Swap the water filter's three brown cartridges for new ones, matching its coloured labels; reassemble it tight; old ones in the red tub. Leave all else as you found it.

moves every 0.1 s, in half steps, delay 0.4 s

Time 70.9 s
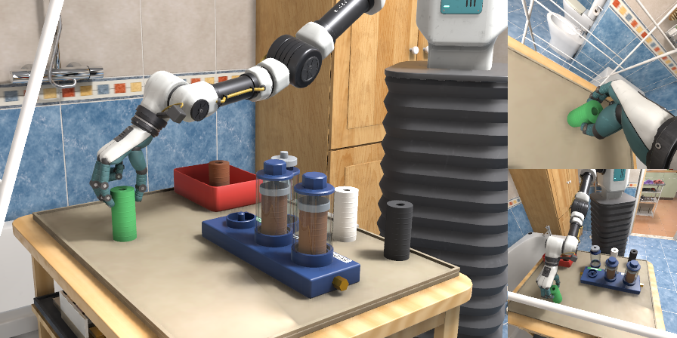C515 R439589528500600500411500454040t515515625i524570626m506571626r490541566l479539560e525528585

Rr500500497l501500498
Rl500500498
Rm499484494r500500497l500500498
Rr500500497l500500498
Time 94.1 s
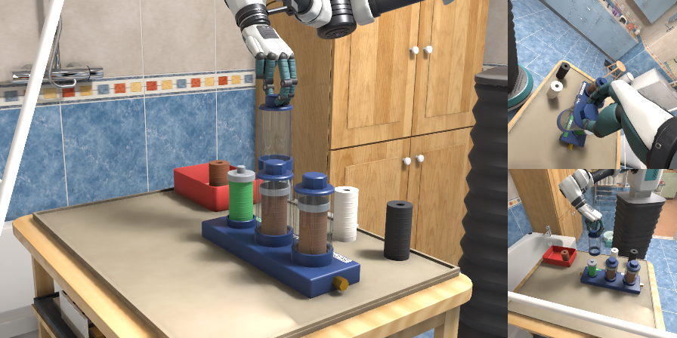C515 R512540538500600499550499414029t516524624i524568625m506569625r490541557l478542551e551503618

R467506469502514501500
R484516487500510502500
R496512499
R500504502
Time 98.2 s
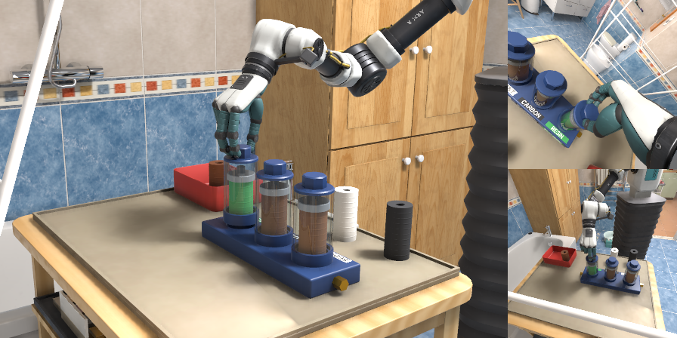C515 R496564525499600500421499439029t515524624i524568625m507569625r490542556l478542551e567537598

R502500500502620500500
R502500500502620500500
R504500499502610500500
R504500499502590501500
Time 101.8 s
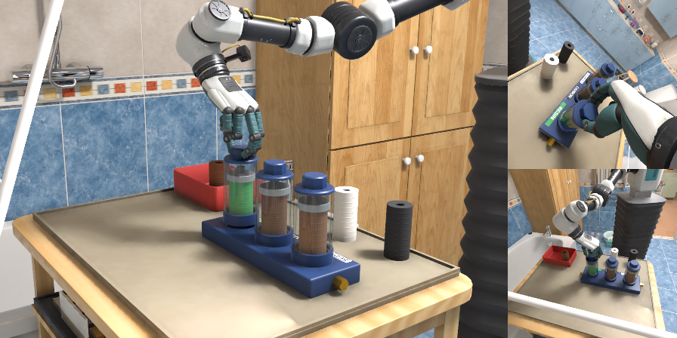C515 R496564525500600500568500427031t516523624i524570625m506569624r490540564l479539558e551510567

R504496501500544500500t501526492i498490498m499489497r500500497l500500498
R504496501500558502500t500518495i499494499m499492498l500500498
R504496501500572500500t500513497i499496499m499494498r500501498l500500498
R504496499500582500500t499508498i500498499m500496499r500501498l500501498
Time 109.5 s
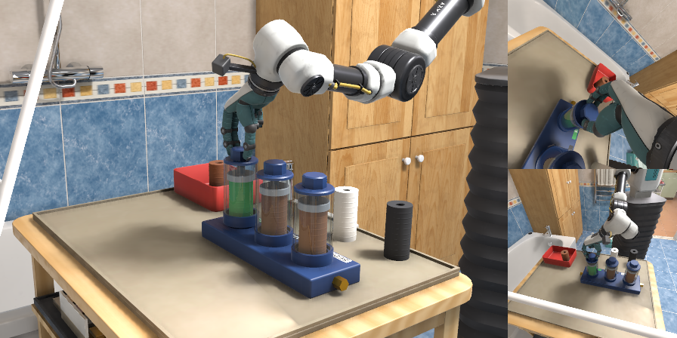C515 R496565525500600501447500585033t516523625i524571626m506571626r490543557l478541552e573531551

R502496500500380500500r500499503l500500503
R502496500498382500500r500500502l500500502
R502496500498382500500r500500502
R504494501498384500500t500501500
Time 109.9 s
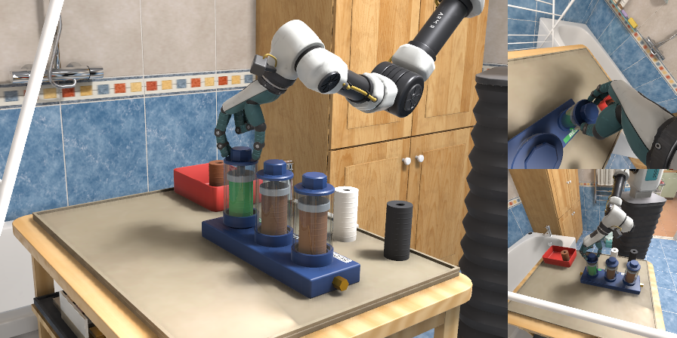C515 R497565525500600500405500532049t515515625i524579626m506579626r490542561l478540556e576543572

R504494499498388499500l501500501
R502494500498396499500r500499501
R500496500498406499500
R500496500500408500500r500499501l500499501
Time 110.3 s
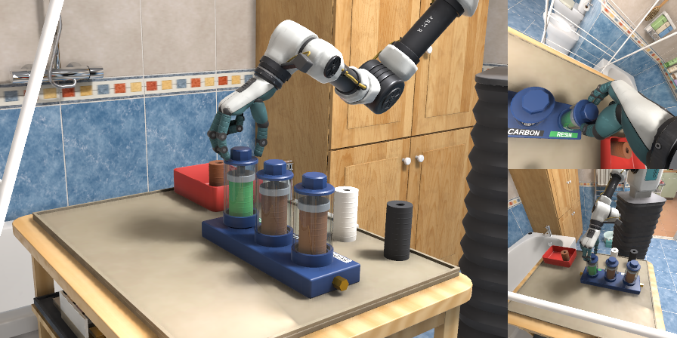C515 R496565525500600501412500452049t515515625i524579626m506579626r490541564l478540558e568538597

R500496500500410500500
R500496500500410498500t500505500i500493500m500494500
R500496500500414498500
R501494498498416500500t500505500i499493500m500494500
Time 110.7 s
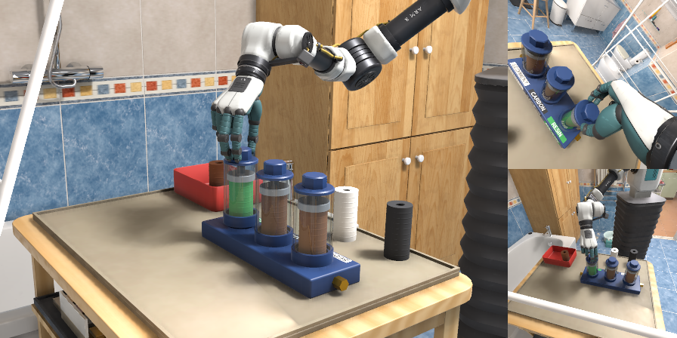C515 R497565525500600501465501406048t515515625i524579626m506579626r490540565l479540559e560528602

R504496499498420500500t500505500i499495500m500494500
R504496501500434500500t499505500
R504494501500448500500t500507499i500493499m500497499l500500499
R504494501500462502500t501520494i499488496m500492496r500501498l500501498
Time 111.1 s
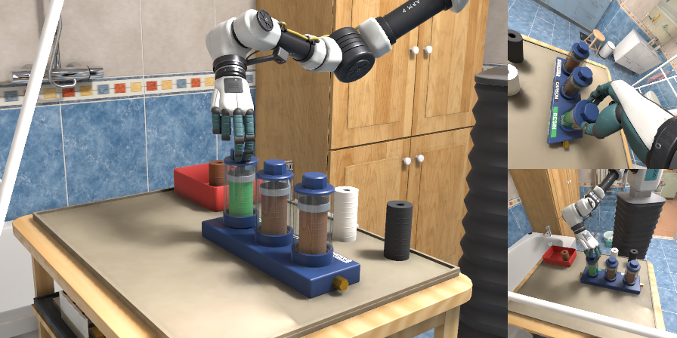C515 R496565525500600500525500403039t516519625i524573626m506574626r490540566l479539560e555522586

Rt501530490i498483495m499487495r500500497l501500497
R505494503502504501500t500524492i498488496m500491496r500500497l501501497
R505494503500528502500t500520494i499489497m500493497r500500497
R504494501500544502500t500518495i499490497m500494498r500500497l501500498
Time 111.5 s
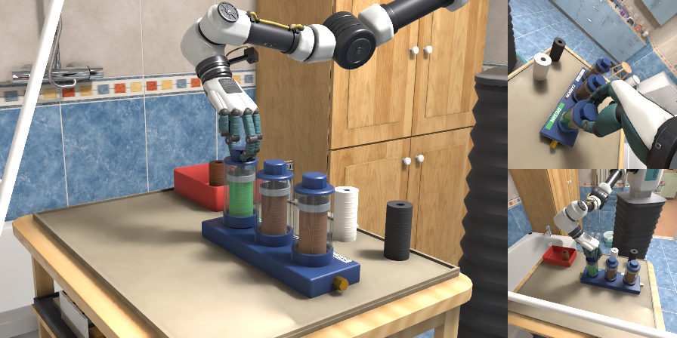C515 R496565525501600499561499421033t516522625i524570626m506570626r490540566l479539560e552514571

R502494501500560502500r500500497l500500498
R502494501500574500500r500500497l500500498
R504494501500584500500l500500498
R504494501500588500500t502519495m500492498r500501497l500501498
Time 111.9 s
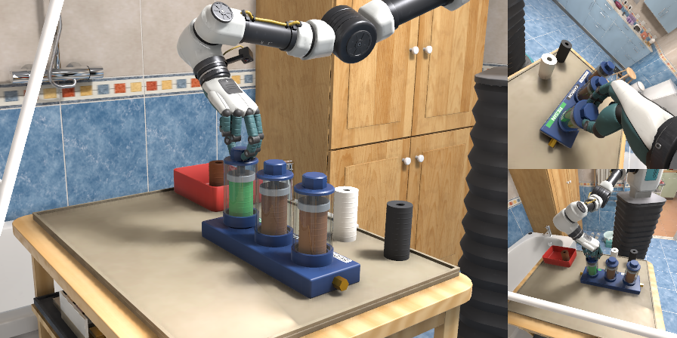C515 R496565525500600500562500422031t516523624i524569625m506569624r490540563l479540556e552514571

R504494501498590500500
R504494501499592502500
R504494499500592500500t504519495r499501499l500501499
R504494499500592500500
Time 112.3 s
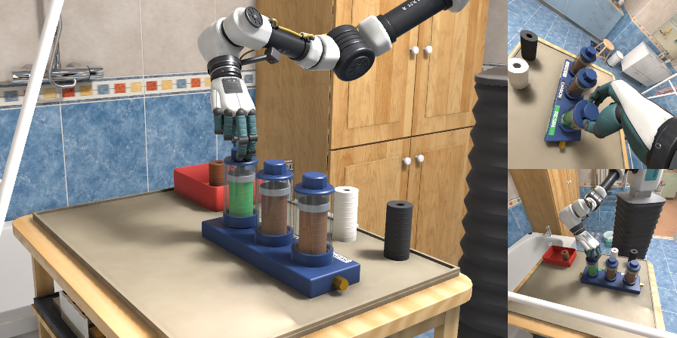C515 R496565525500600501511501401031t514523624i524569625m506570625r490540559l479540553e557525595

R504494499500598500500
R504496499500606500500t504518495r500501499l500501499
R504494501502612500500
R504494501502618500500
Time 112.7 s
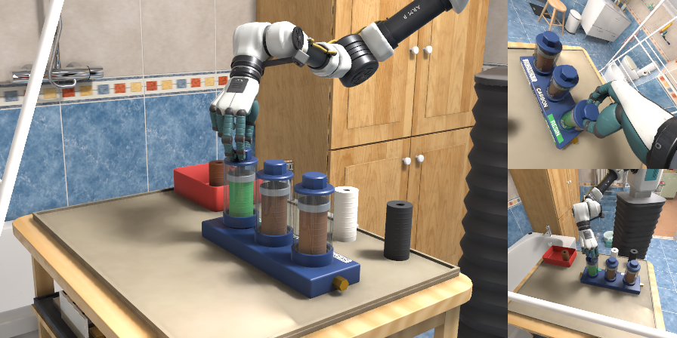C515 R496565525500600500457500409031t514523624i524569625m506570625r490541557l478541552e561530603

R504496499502622500500t503520495i498488497m499491497r500501500
R504494499502620500500t503521494
R504494499504620499500t503524494i498486497m500489497
R504494501504620499500
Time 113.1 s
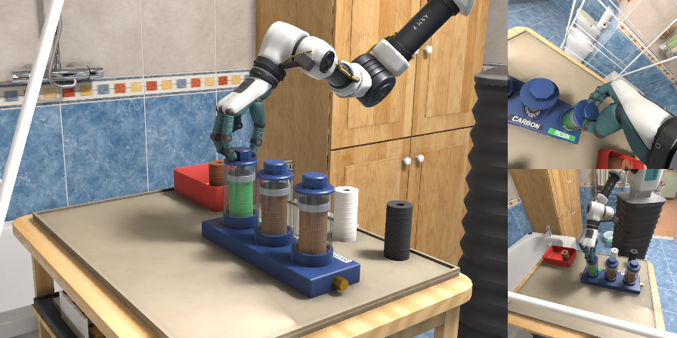C515 R496565525500600499405500468031t516524624i524569625m506570625r490542556l478542551e573543587

R504494501502610500500
R506494500501590498500t503519495i498489497m500492497
R506494500501556498500t502510498i499495499m500496499
R506494499501522498500t501500500i500501500m499500500
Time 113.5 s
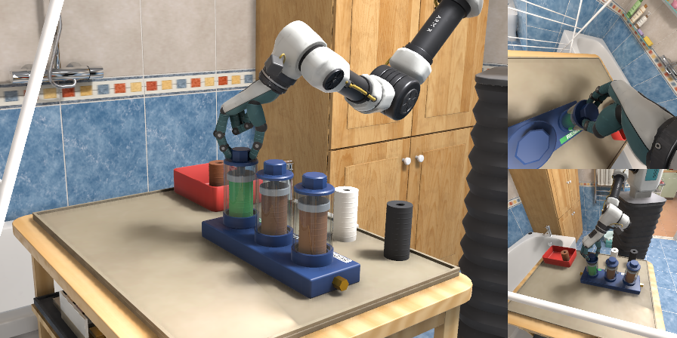C515 R496565525500600499408500539030t516523624i524569625m506569625r490543556l478542551e576542568

R506494499500488500500t500498500i500502500m500502500
R506494500500460500500t500496500i500504500m500504500
R504496501500430500500t500491500i500509500m500508500r500499502l500499501
R502498501500404500500t499493500i499509500m500508500r500498504l501498504
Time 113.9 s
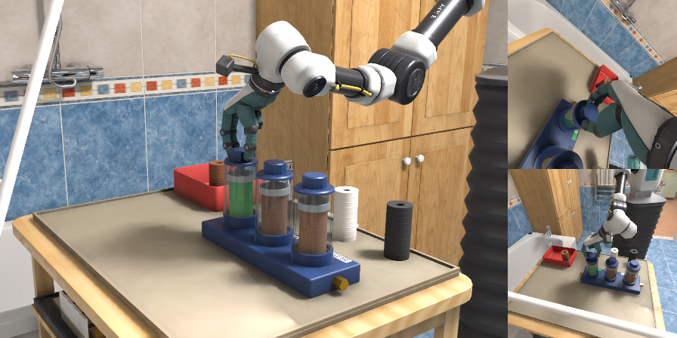C515 R496565525500600500449500586031t515523625i525569626m507569625r490543556l478542551e573531551

R502498501500388500500t500496500i499505500m500505500r500499503l500499503
R502496501500382500500m500501500r500499506l501498505
R502496501500382500500t500501500l500500503
R502496501500380500500r500499505l500500503
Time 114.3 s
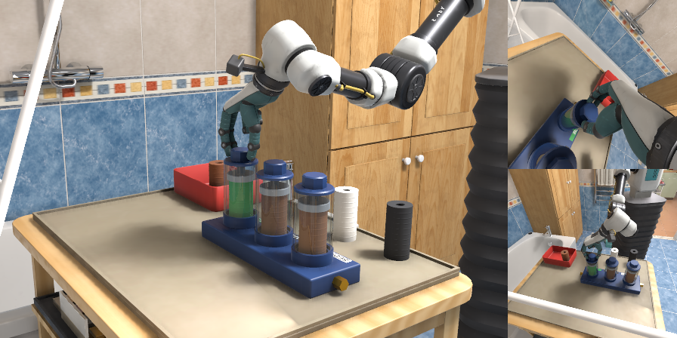C515 R497565525500600500429500570040t516518625i525574626m506574625r490543556l478542551e575537557

R504496499500380500500r500500502l500500502
R504496499498382499500r500500502
R504496499498390499500
R502496501498400499500l501500501
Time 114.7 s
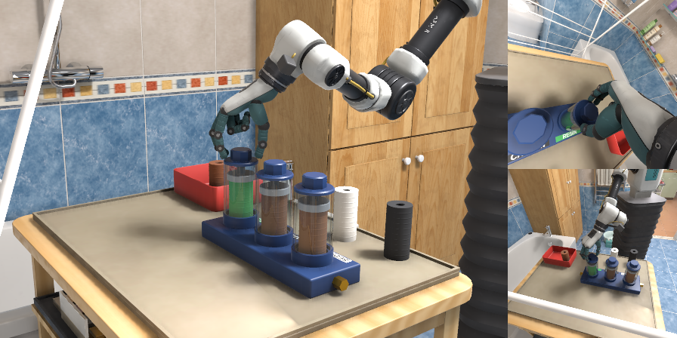C515 R496565525500600501401500489049t515515625i524579626m506579625r490541563l478540557e573543586

R502496500498406499500
R500496500500408498500l500499501
R500496500500408498500l500499501
R500496500500410498500t500505500i500494500m500495500
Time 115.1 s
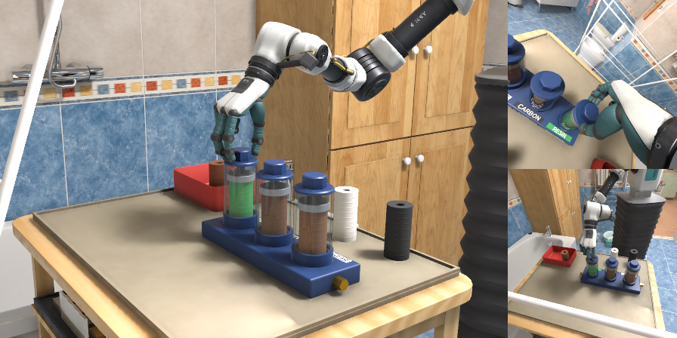C515 R497565525499600501438500421048t515515625i524579626m506578625r490541566l478540558e563532603

R502496500498414499500
R502494500498416500500t500505500i500493500m500495500
R504496499500422500500t500505500i500494500m500495500
R504494499500434500500i500497500m500495500
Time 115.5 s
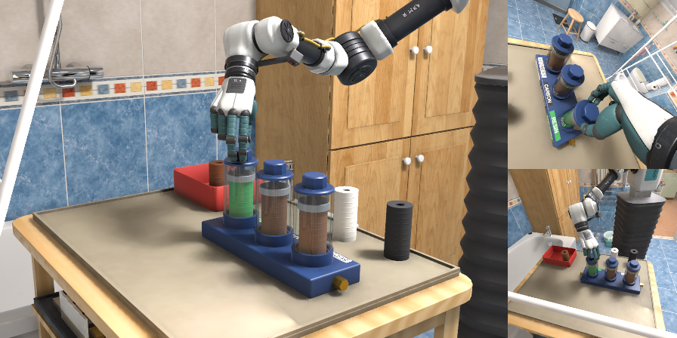C515 R497565525500600501489501401048t515515625i524579626m506578625r490541566l478539559e558527599

R506496500500446502500t500503499i500495499m500498499
R507494502500466502500t501521495i499488497m500492497r500500498l500500498
Rt502536487i498481494m499485494r500500497l501500497
Rt502540484i498481494m499484494
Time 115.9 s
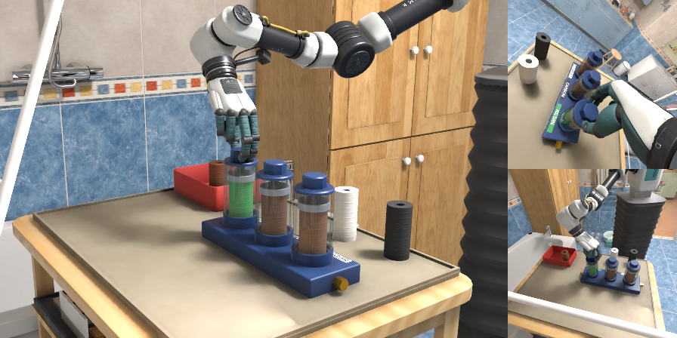C515 R496565525501600500551500414035t516521625i524571626m506571625r490541566l479539560e553517574

Rt501536486m499484494r500500497l501501497
Rt500531489i497484495m500486495r500500497
R504494499500508500500t499523493i498488497m500490497l501500498
R504496499500526500500t498515496i498492498m501494498r500500497l500500498
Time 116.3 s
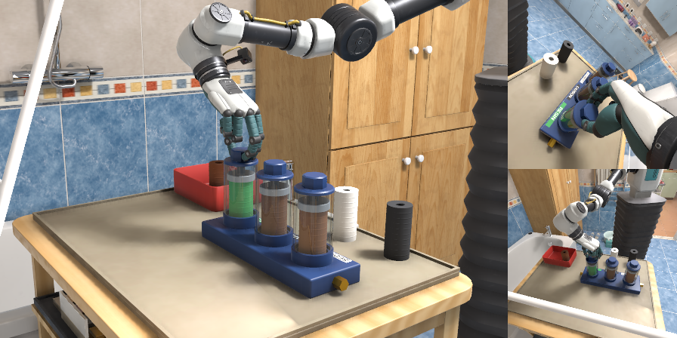C515 R496565525500600500567499426030t517523624i524568625m506569624r490541564l479539558e552511568

R502496501500544502500t498510498i499494499m500496499l500500498
R502496501500562502500t499508498i499496499m500497499r500501497l500500498
R502496501500574502500t500506499i499497500m500498500l500501498
R502496501498580500500l500501499
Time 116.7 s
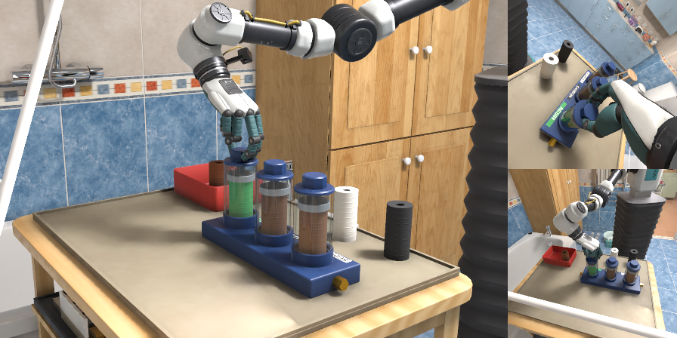C515 R496565525501600500566500425030t516523624i524568625m506569625r490540561l479540555e552512568

R502496501498586500500t501510498i499495499m500496499r499501500l500501500
R504496499498588500500t501514497i499493498m500493498
R504496499500590500500t501513497m500494498r499501499l500501500
R504496499500590500500l500501499
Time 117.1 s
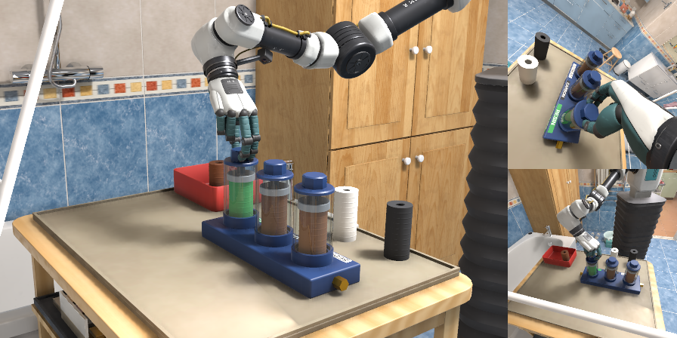C515 R496565525500600501526501403032t515522624i524569626m506570625r490541558l479540552e556524590

R504496499500594500500t502509499i499495499m500495499r500501498
R502496500500600500500t502510498
R502496500500606500500t503513498i499494499m499493498
R502496500500610502500
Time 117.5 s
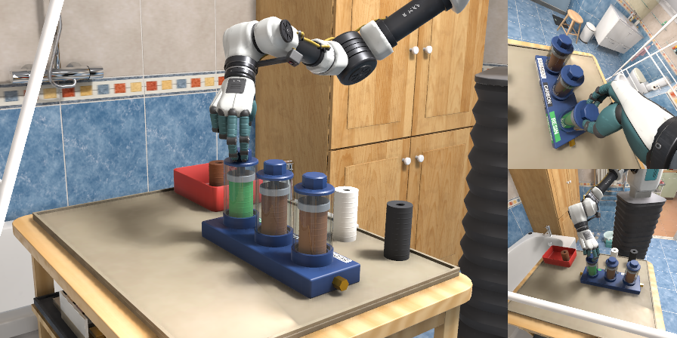C515 R497565525500600500466500406031t514523624i524568626m507570625r490542557l478541552e561530603

R502496500502612500500t503512498m499494498
R502498501502614500500t502509498i498495499m500496499
R502498501502614500500t502507499i499496499
R504496501502614500500t501505499m500497499r500500501l501500501
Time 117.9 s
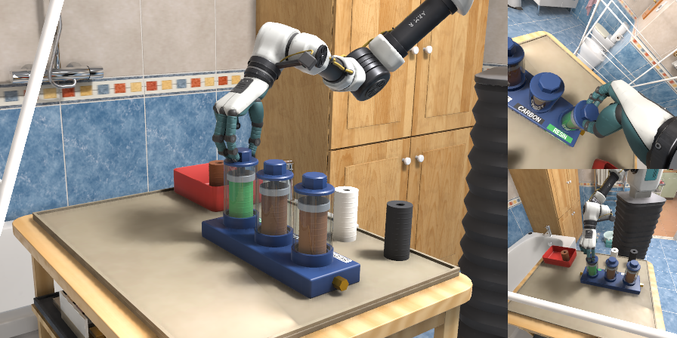C515 R496565525500600499419500441031t514523624i524568626m507570625r490543556l478542551e568538598

R504496501502614500500t501505499i499497499m500498499r500499502l501499502
R504498499502612500500t500504499r500499503
R504496501502604500500t501506499m500497499r500499503l500499502
R504496501502580500500t501511498i499494499m500494499r500500501
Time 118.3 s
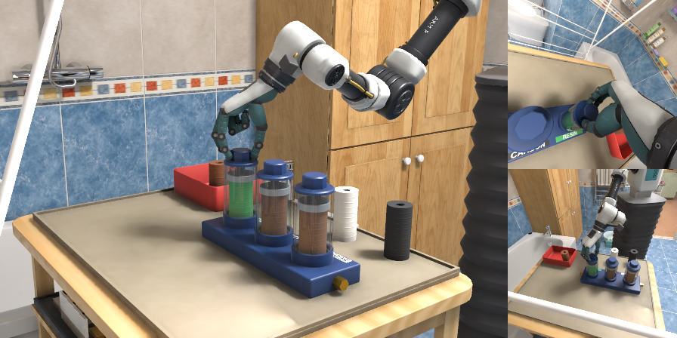C515 R496566525500600499401500515032t516523625i524569626m506570625r490543556l478542551e576544575

R506496500501552498500t501507499i499496499m500496499
Rt500501500i500499500m500499500r500500499l500500499
R504496501500492500500t500497500i500502500m500502500
R504496501500460500500t500495500i500504500m500504500
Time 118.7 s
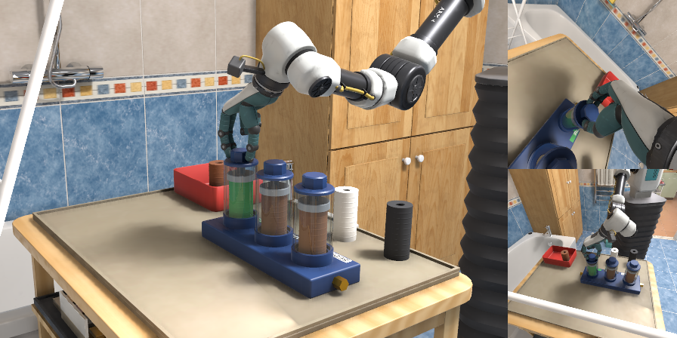C515 R496566525499600500445500583032t515522624i524569626m506570625r490541560l478541554e573531551

R505496503500432500500t499492500i500509500m500508500r500500501l501500501
R505496503500406500500i500509500m500507500r500500503l500500502
R502496501498390500500t500497500i500505500m500504500r500500504l500500503
R502496501498382500500l500500503
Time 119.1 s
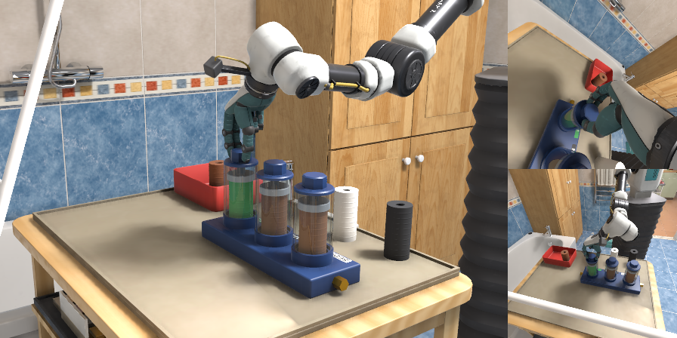C515 R496566525500600500456500590034t516522625i524570626m506571625r490541559l478540553e572529549

R502496501500380500500r500500502
R502496500500380500500r500500502l500500502
R502496500498384500500r500500502
R504496499498384500500
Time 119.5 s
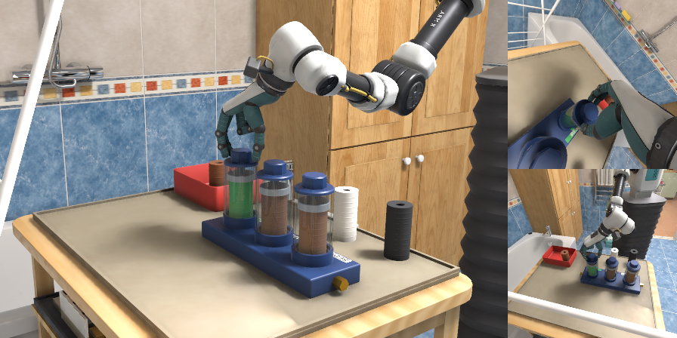C515 R497566525500600500413500550049t515515625i524579626m506579625r490541561l478540555e576541564

R504496499498388499500r500499501
R502494500498394499500r500499501l501499501
R500494500498402499500
R500496500500406498500r500500501
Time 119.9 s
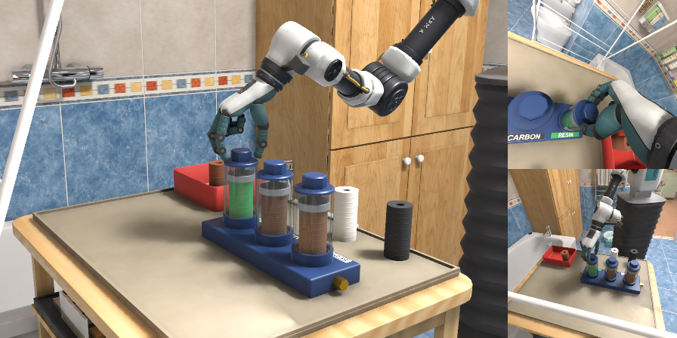C515 R496566525500600501405500470049t515515625i524579626m506579625r490541564l478540558e572542589

R500496500500408498500
R500496500498410499500t500507500i500492500m500493500l500500501
R500496500498408500500t500507499i499496499m500497499
R502494500498408500500t502526494i499486497m500488497r500500498l500500499
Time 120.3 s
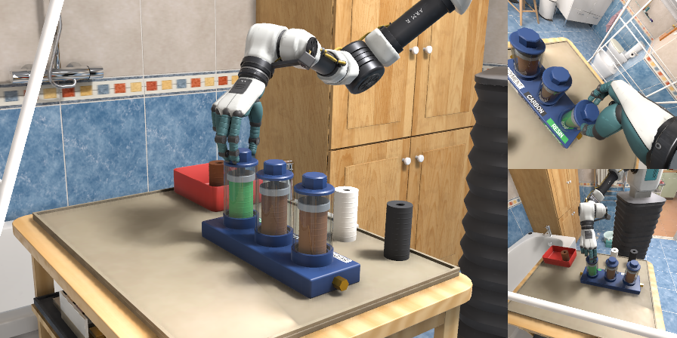C515 R497566525500600501450501413049t515515625i524579626m506579625r490540565l478540559e563531603

R504494499500414500500t500504500i500494500m500495500r500499500l501500500
R504494499500426500500t499496501i500501500m500497501
R506494499500444500500t499516496i499492498m500494498r500500499l500500499
R506496500500468502500t503540483i498482494m499485493r500500497l500500497
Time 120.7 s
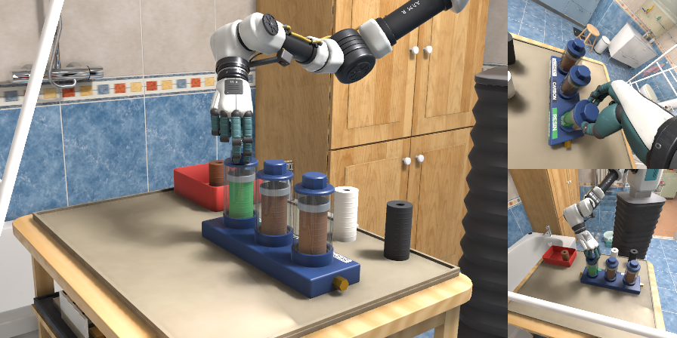C515 R496566525500600500511500401039t515520624i524574626m506574625r490540566l478539560e556525593

Rt506554469i497474490m499478489
Rt506552470i497475491r500500497l501501497
Rt506552469i497473490m500476489r500500497
Rt505551470l501501498
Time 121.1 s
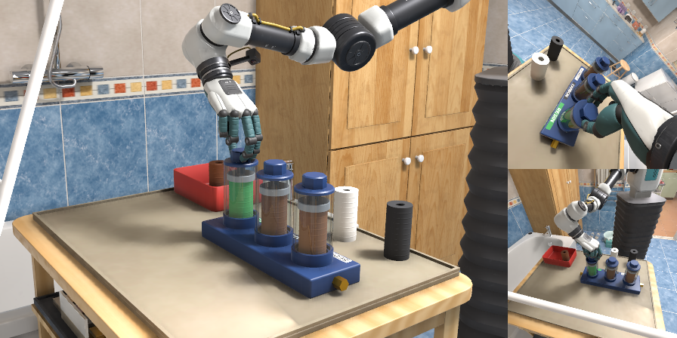C515 R496566525501600499558499419033t516522624i524571625m506570625r490540566l479539559e552516573

R506494499502518500500t505552470m499475489r500500497l500500498
R506496499502538500500t506552469i495474491l500500498
R504496501500562502500
R504496499499578502500r500501498l500501498
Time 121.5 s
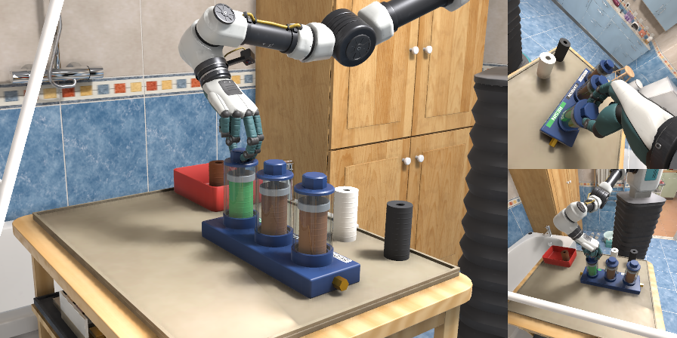C515 R496566525500600499563500422029t517526624i524569624m506569624r490540562l479540555e552514571

R504496499499586502500
R503496497498588500500
R503496497500588500500r499501499l500501499
R503496497500590500500
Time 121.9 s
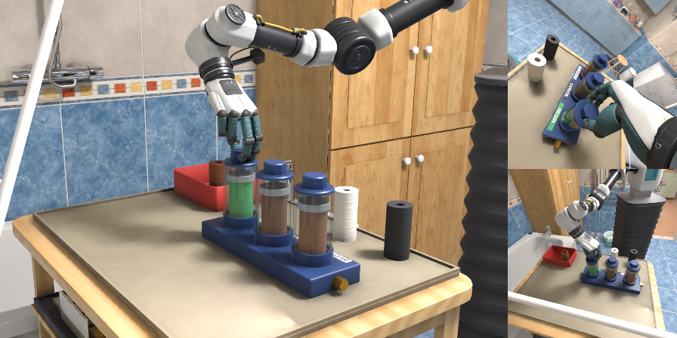C515 R496566525500600501537501407028t515526624i526568625m504569624r490540559l479540553e555523586

R503496497500592500500
R501496498500596502500t509552469i494475490r500502499
R501496498500604502500
R500496498500612502500
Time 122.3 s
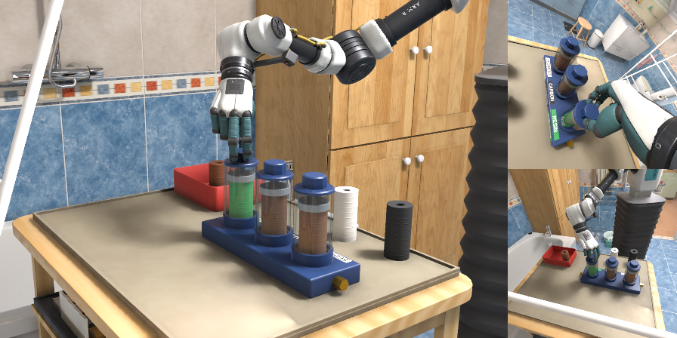C515 R497566525500600500485500401028t515526624i526567625m504569624r490541557l478542552e559527600

R500496498502618500500
R500496500502618500500
R500496500502618500500
R502496501502616500500
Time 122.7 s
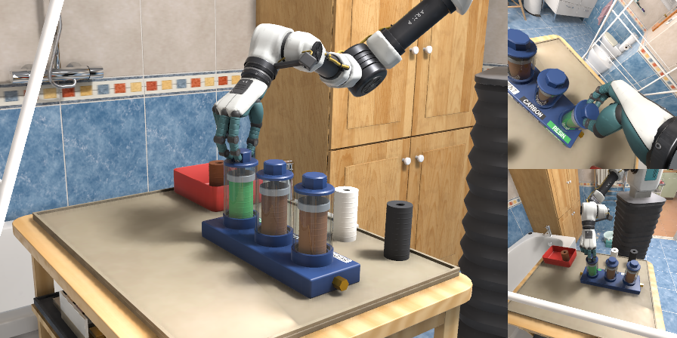C515 R497566525500600500428500431028t515526624i523569625m503569624r490543556l478542551e566536601

R502496501504620499500
R502496501504618499500
R502496501502604500500
R505496505502590500500
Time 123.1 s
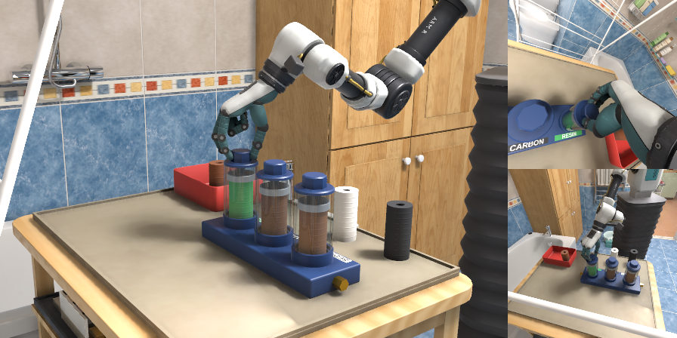C515 R496566525500600499401500514028t517525624i522569625m503568624r490543556l478542551e576543572

R508494506501576498500t512552469m502473487
R510494508501566498500
R512494507500554498500t521551470
R512494507500542498500
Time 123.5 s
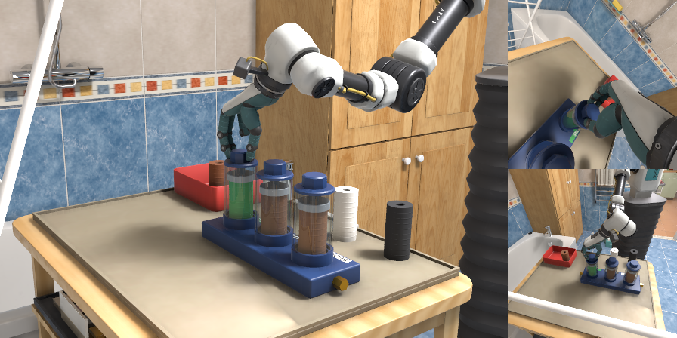C515 R496566524499600500432500573028t511526623i523568625m503570625r490543556l478542551e575536556

R514494505499526496500t527551469
Rt530551469i496481492m492472487
Rt531551469m492471486
R514494505
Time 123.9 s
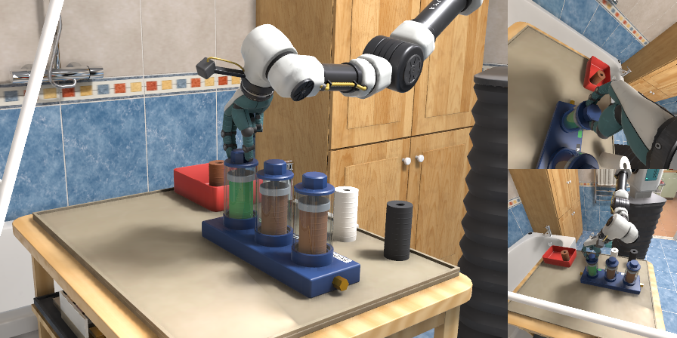C515 R495566524498600501470499595024t500528621i525564624m513571624r490543556l478542551e571524546

Ri494481492m495468485
Rt529550468i493480491m501470485
Rt524542479i494482492m503477490
Rt510515497i498494498m501491498
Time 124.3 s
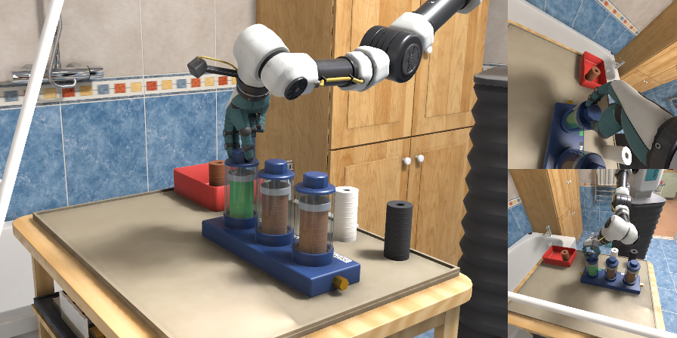C515 R495566524498600501480499598023t498529621i526561623m508573625r490543556l478542551e570521544

R512496507t500499500i501500500m499500500
Rt500497500i500503500m499503500
R512494505t500496500i500505500m498505500
Rt508483501i498517501m500516500r500500503l501498503
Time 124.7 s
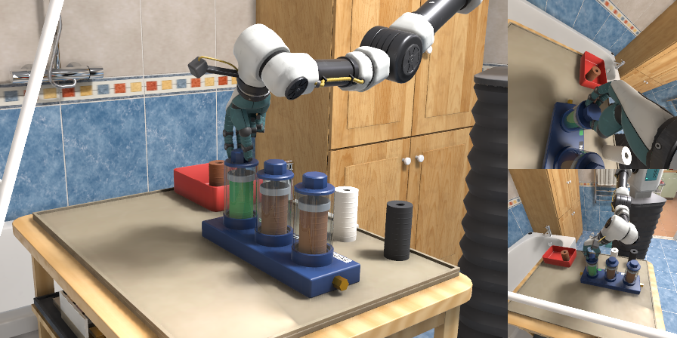C515 R495566524499600501479499598023t500529621i528563624m503572625r490543556l478542551e570521544

R506494500t513483502i497517500m503510500r500499504l500499503
Rt512489502i496512501m504503500r500498507l500499504
R500494500t507499501i496502500m504496500l500499502
R502484500t503502501r500500503l501497504
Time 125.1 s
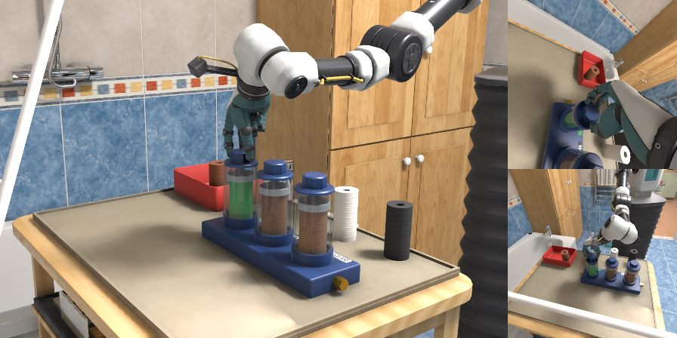C515 R496566525500600501481499598030t500525622i529567624m502574625r490543556l478542551e569520544

R504474501500498500500t502502500r500500502l501499504
R505472503500488500500i500499500r500500502
R505478503500474500500t501501500l500500502
R504480501500464500500r500499501l500500501
